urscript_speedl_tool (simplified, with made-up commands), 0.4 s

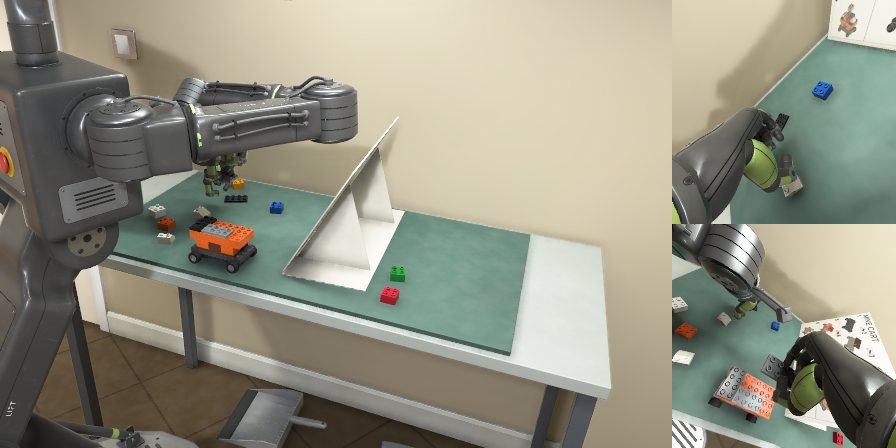R -228 485 1161, 1 100 0, 39 0 92, 7, tips 17 31 107, 18 63 108, 7 44 64, -10 43 57, -22 41 52. L -278 622 1372, -1 100 0, -48 -1 -88, 12, tips 18 -28 107, 18 -66 108, 7 -44 74, -10 -41 65, -22 -39 59. Base. Camera 693, 2 45 89, 100 -4 0

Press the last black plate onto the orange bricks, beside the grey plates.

right: speedl(in_tool([0.000, -0.001, 0.030, 0.00, 0.00, 0.00]), a=5)
right: rq_move(255)
right: set_thumb([0.000, 0.000, 0.000])
right: set_index([0.000, 0.000, 0.000])
right: set_middle([0.000, 0.000, 0.000])
right: set_ring([0.000, 0.000, 0.000])
right: set_little([0.000, 0.000, 0.000])
left: speedl(in_tool([-0.007, -0.019, 0.004, 0.00, 0.00, -0.10]), a=5)
left: rq_move(223)
left: set_thumb([0.000, 0.000, 0.000])
left: set_index([0.000, 0.000, 0.000])
left: set_middle([0.000, 0.000, 0.000])
left: set_ring([0.000, 0.000, 0.000])
left: set_little([0.000, 0.000, 0.000])
set_base([0.000, 0.000, 0.000])
